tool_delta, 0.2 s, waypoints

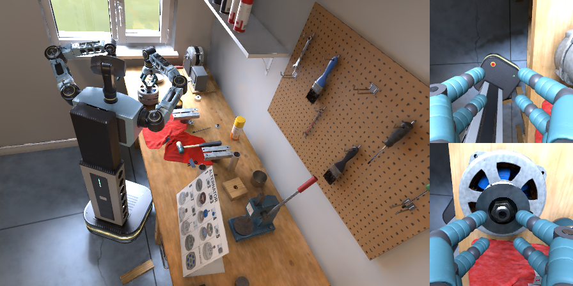R -239 1116 1515, 0 100 0, 90 0 44, 31, tips 19 -23 131, 19 24 131, -19 23 131, -19 -23 131. L -456 1080 1471, -1 100 2, 96 0 29, 36, tips 19 26 131, 19 -26 131, -19 -26 131, -19 25 131. Base. Camera 1281, 14 72 68, 98 -19 0

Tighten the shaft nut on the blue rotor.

R502508502500500451499t500500500i500500500m500500500r500500500 L501500501500500500499i500500500m500500500r500499499 B500500500
